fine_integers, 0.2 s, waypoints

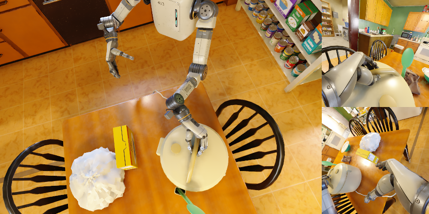R 416 -79 294, 17 91 -37, 84 -33 -43, 96, tips 15 -12 123, 21 106 124, 4 106 125, -13 107 122, -28 104 102. L 619 404 274, 73 33 -60, 21 -94 -26, 9, tips 14 -33 124, 20 -60 125, 4 -53 124, -12 -56 123, -25 -56 110. Camera 756 404 1078, -28 -26 -92, -49 87 -9
41552,-7880,29417,-18413,-8898,-8204,9600,1493,-1201,12307,2112,10563,12425,394,10631,12533,-1255,10666,12163,-2815,10435,10224,61916,40434,27409,-25421,-1080,-11894,887,1379,-3270,12444,2044,-6037,12508,380,-5277,12435,-1248,-5573,12275,-2516,-5627,10954

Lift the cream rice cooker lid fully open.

41588,-7850,29414,-18417,-8899,-8196,9600,1492,-1200,12307,2112,10562,12425,393,10631,12533,-1256,10666,12164,-2816,10434,10224,61994,40236,27317,-25300,-1002,-11883,0,1819,-5872,11477,2048,-4643,12002,449,-4826,12237,-1246,-5070,12076,-2731,-5410,10947
